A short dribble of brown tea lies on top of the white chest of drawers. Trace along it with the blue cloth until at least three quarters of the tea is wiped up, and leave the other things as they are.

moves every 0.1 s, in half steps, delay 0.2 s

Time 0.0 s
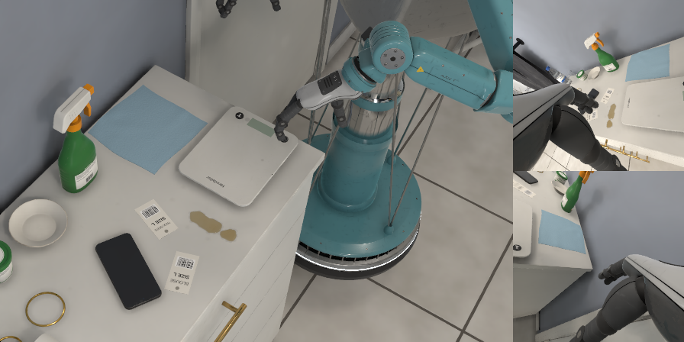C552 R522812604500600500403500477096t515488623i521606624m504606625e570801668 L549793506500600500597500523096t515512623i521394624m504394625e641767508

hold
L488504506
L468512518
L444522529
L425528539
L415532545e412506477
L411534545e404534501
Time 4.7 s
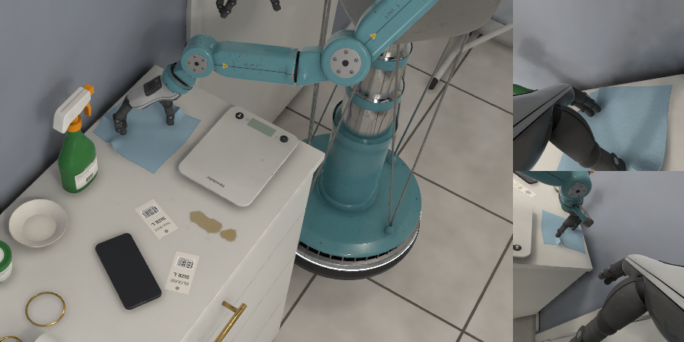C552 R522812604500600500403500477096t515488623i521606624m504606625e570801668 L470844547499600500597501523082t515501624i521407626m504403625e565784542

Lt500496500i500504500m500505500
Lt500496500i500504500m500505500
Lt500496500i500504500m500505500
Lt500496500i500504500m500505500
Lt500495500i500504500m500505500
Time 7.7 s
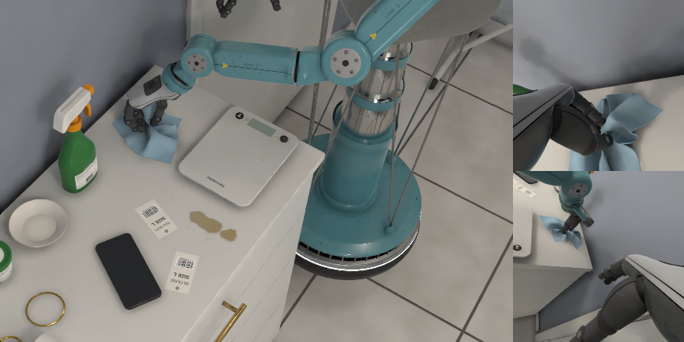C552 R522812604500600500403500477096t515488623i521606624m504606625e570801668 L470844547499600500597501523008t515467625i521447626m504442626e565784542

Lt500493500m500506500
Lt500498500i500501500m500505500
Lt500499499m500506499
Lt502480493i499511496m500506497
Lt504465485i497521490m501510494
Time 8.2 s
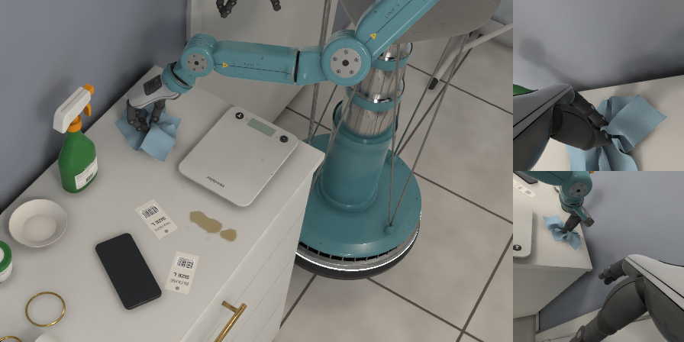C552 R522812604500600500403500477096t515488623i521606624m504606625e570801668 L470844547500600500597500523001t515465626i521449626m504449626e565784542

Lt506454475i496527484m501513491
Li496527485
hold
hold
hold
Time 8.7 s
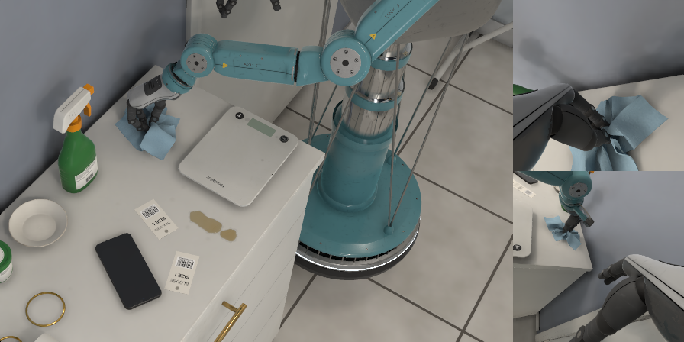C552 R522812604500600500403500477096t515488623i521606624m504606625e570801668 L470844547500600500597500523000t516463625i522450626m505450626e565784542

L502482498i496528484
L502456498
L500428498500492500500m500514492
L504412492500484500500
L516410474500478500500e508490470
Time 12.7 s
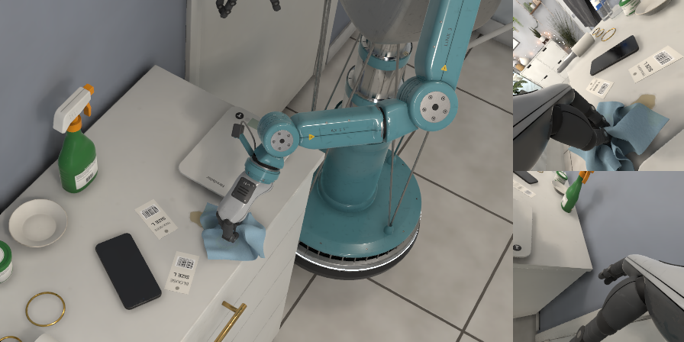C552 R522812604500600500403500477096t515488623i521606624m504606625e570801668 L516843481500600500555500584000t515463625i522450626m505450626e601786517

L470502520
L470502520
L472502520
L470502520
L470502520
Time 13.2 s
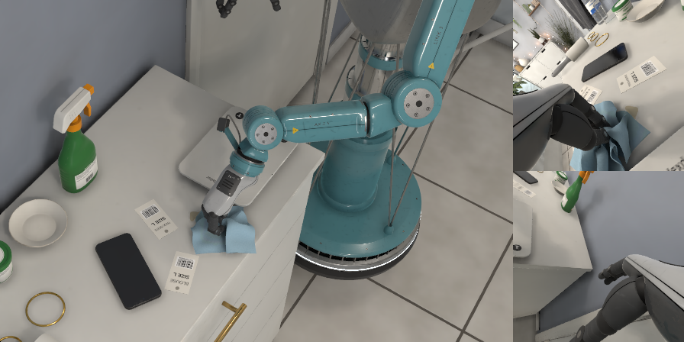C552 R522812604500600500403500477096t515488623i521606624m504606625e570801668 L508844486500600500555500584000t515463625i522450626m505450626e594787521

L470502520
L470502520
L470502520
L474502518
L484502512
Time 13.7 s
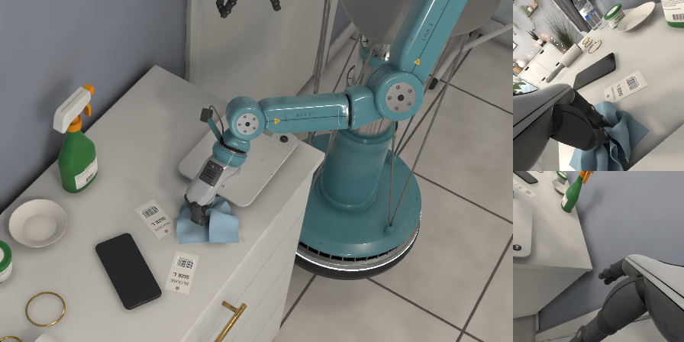C552 R522812604500600500403500477096t515488623i521606624m504606625e570801668 L500844491500600500555500584000t515463625i522450626m505450626e587787525

L494502504
hold
hold
L500480500
L500454500
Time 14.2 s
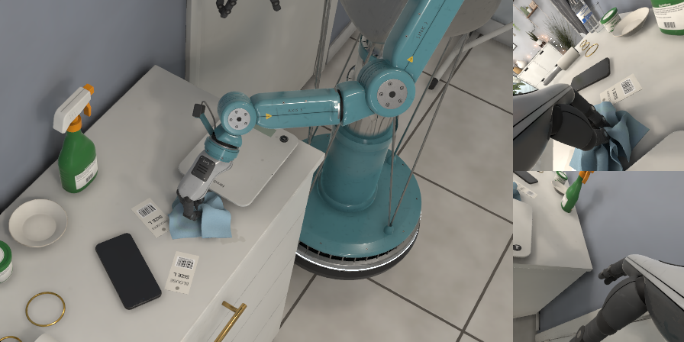C552 R522812604500600500403500477096t515488623i521606624m504606625e570801668 L497844493500600500555500584000t515463625i522450626m505450626e583787526

L500428498500510500500e512486470
L498412504500520500500e515480462
L486412526500526500500
L471424550500528500500
L459452571500530498500
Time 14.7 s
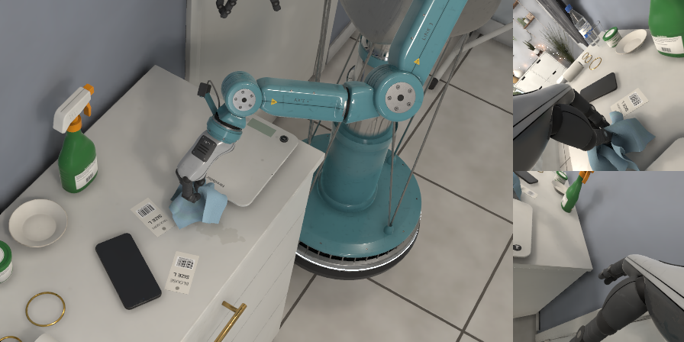C552 R522812604500600500403500477096t515488623i521606624m504606625e570801668 L497827494500600500563500578000t515463625i522450626m505450626e585784521

L453480585500530498500
L449496591500530500500
L447500591502530502500
L447500593502530500500
L449502591500528500500
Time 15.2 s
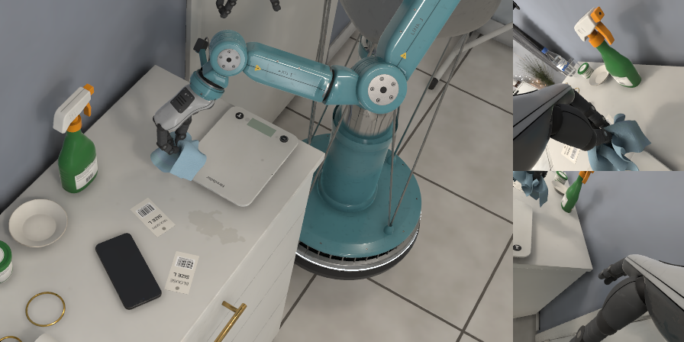C552 R522812604500600500403500477096t515488623i521606624m504606625e570801668 L485819516500600500582500557000t515463625i522450626m505450626e578783524

L451516589500528500500
L455534583500530500500
L461554569500530502500
L469566556502526502500
L479566538502516500500
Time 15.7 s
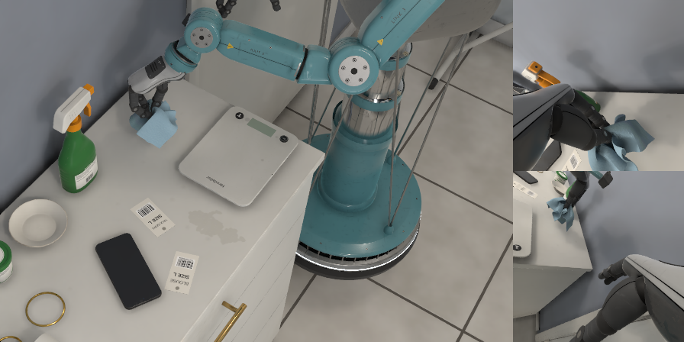C552 R522812604500600500403500477096t515488623i521606624m504606625e570801668 L472824539500600499594500533000t515463625i522450626m505450626e567782535

L488558520
L496552508500502502500
L500546502
L502528500
hold
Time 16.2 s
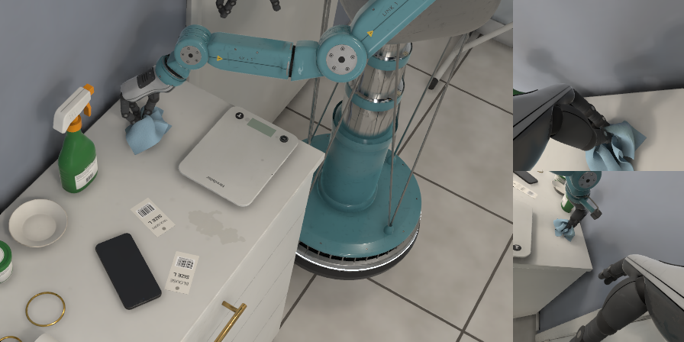C552 R522812604500600500403500477096t515488623i521606624m504606625e570801668 L468840547500600500597500523000t515463625i522450626m505450626e563782542

hold
L500500498
hold
Lt506457477i496528485
Lt504469485i497517491m500505495
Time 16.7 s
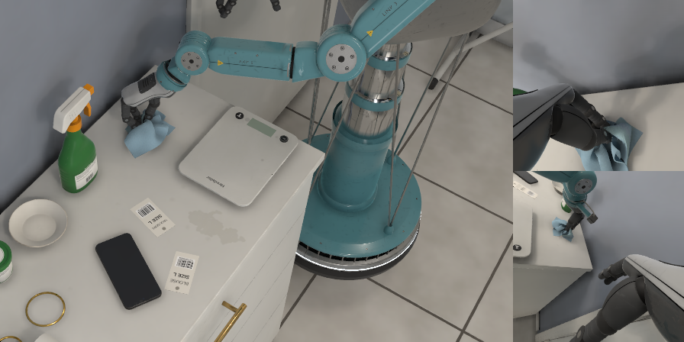C552 R522812604500600500403500477096t515488623i521606624m504606625e570801668 L468842547500600500597500523000t515463625i522450626m505450626e563782543

Lt501495496i499496498m500489499
Lt500515500i499481501m500484500
Lt500519500i498479501m500479501
Lt500520501i499480500
Lt500508500i500492499m500492500
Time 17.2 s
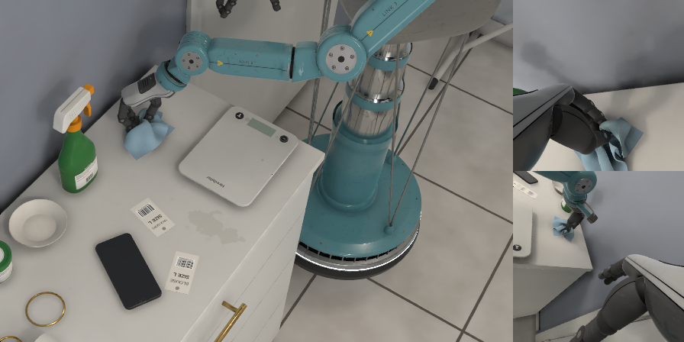C552 R522812604500600500403500477096t515488623i521606624m504606625e570801668 L468842546500600500597500523013t515466624i521440626m504438625e563782543

Lm500498500
Lt500499500i500501500
Li500501500
L500496500t500502500i500498500m500498500
L500480500t500508500i500492500m500492500
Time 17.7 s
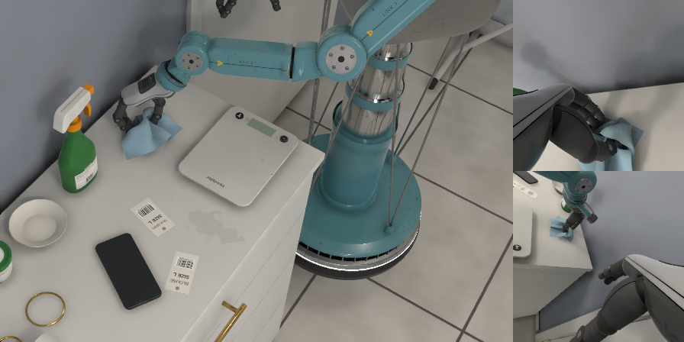C552 R522812604500600500403500477096t515488623i521606624m504606625e570801668 L468842546500600500597500523037t515479624i521427625m504427625e563782543

L500458500t500513500i500487500m500487500
L502432500t500517500i500484500m500483500e502490474
L506414496t500518500i500483500m500482500
L522410484t500518499i500485500m500482499
L538418477t500516498i500485498m500485499
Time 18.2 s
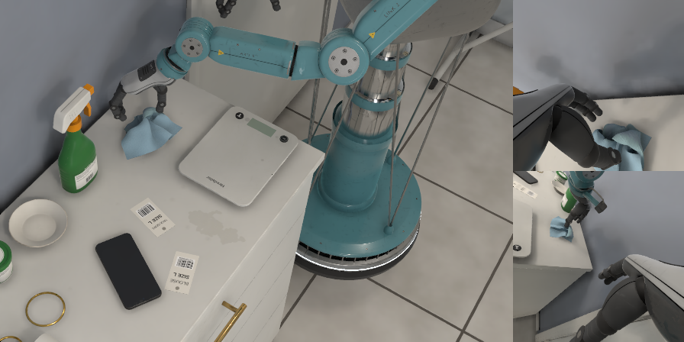C552 R522812604500600500403500477096t515488623i521606624m504606625e570801668 L468831546499600500597501523067t515493625i521412626m504412626e564782540

L542438475
L536460477m500495500
L522482486t500502500i500498500
hold
hold
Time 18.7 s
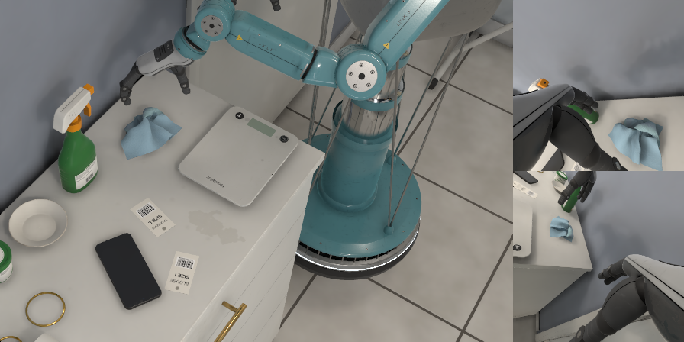C552 R522812604500600500403500477096t515488623i521606624m504606625e570801668 L477814541499600500597501523096t515512623i521395624m504394625e570781530

hold
hold
hold
hold
hold
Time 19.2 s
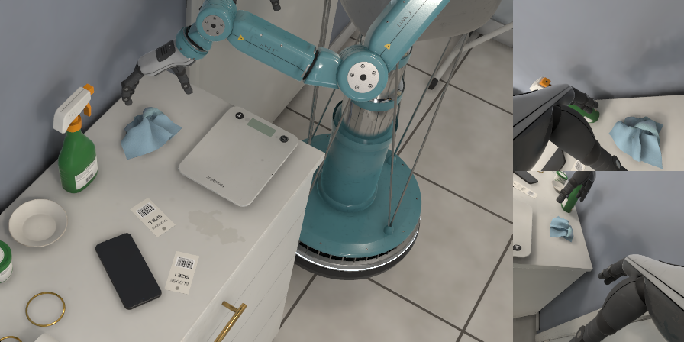C552 R522812604500600500403500477096t515488623i521606624m504606625e570801668 L477814541500600500597500523096t515512623i521394624m504393625e570781530

hold
hold
hold
hold
hold
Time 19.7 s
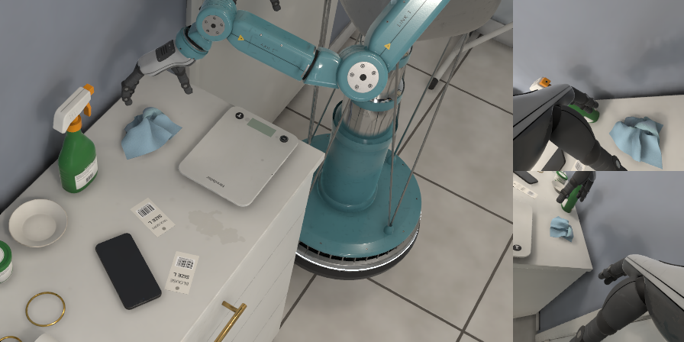C552 R522812604500600500403500477096t515488623i521606624m504606625e570801668 L477814541500600500597500523096t515512623i521394624m504393625e570781530

hold
hold
hold
hold
hold
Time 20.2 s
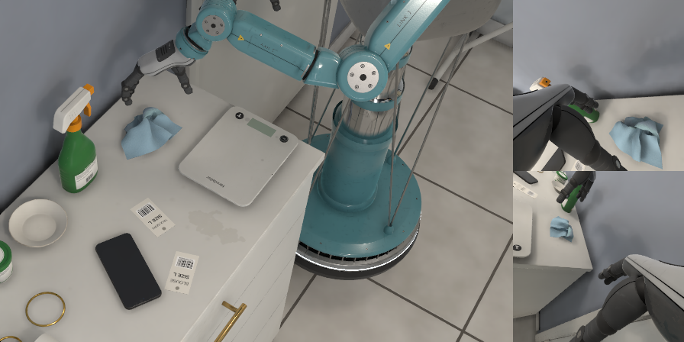C552 R522812604500600500403500477096t515488623i521606624m504606625e570801668 L477814541500600500597500523096t515512623i521394624m504393625e570781530

done
